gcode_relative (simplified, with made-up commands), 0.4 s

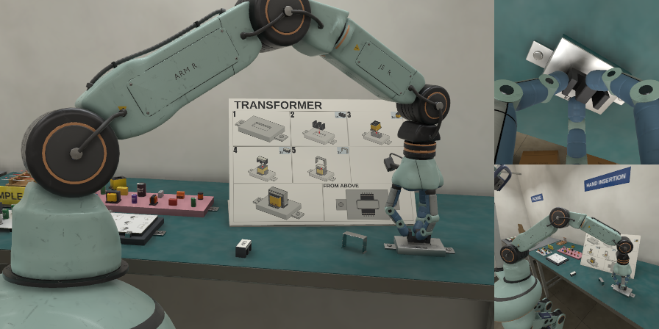R 300 -549 40, 0 -2 -100, -3 -100 2, 20, tips 0 -17 146, 16 9 146, -16 9 146. Base. Camera -743 -314 412, 97 9 -23, 10 -100 1

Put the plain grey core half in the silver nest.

G91 G1 X-2.3 Y-1.6 Z-5.3 A-0.3 B0.0 C0.3 S5.3
M100 (index) -0.7 1.6 -0.1
M100 (middle) 1.0 -0.4 -0.7
